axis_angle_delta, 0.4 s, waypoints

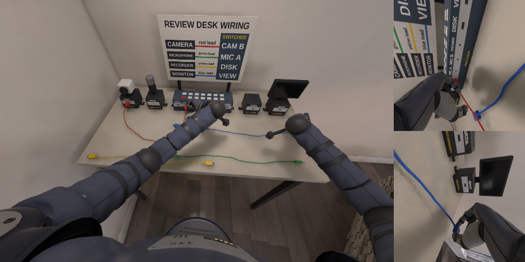R 579 -424 911, 0 -70 -71, 100 0 0, 7, tips 15 31 124, 16 61 125, 7 45 63, -10 43 56, -22 42 51. L 631 109 906, -1 71 -71, -100 -1 0, 20, tips 15 -23 124, 15 -71 126, 7 -43 74, -10 -40 66, -21 -39 60. Camera 125 8 1428, 61 7 -79, 11 -99 0

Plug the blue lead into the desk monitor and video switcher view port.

right position: 0.3 -6.8 -0.1; rotation: 0.08 -0.30 0.95 1.6; gripper: 0.0; thumb: 0.1 1.2 -0.3; index: 0.2 -1.1 -0.4; middle: 0.0 0.0 0.0; ring: 0.0 -0.1 0.0; little: 0.1 -0.1 0.0
left position: 0.2 -3.6 -0.1; rotation: -0.22 0.07 0.97 1.0; thumb: 0.0 0.0 0.0; index: 0.0 0.0 0.0; middle: 0.0 0.0 0.0; little: 0.0 0.0 0.0
